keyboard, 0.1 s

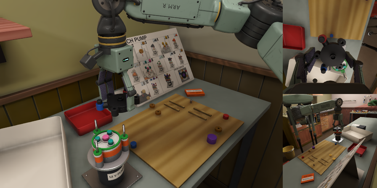R -69 260 455, 0 100 1, 72 0 -69, 84. Base. Camera 1237, -1 47 88, 100 2 0

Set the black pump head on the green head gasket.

> a7 r4 s20 e1 x9
